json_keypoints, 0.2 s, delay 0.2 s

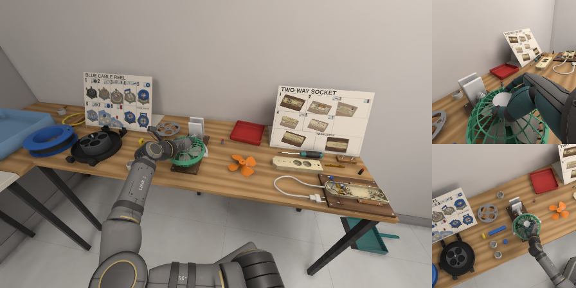R 583 -23 133, 79 -21 -57, -26 -97 0, 18, tips 13 20 104, 13 65 104, 6 37 55. Base. Camera 16 121 600, 68 -35 -64, -46 -89 0
{"arm": {"points": [488.2, 2.4, 202.3, 588.0, -4.9, 133.4, 578.0, -41.8, 133.4], "thumb": [13.1, 20.1, 103.6], "index": [12.9, 65.2, 104.0], "middle": [5.5, 36.5, 54.8]}, "base": [0.0, 0.0, 0.000]}

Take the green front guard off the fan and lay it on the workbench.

{"arm": {"points": [486.1, -0.2, 211.9, 583.8, -15.4, 142.9, 577.6, -37.6, 143.0], "thumb": [20.0, 66.9, 72.9], "index": [22.8, 11.5, 68.2], "middle": [5.5, 37.5, 52.5]}, "base": [0.0, -0.2, 0.000]}
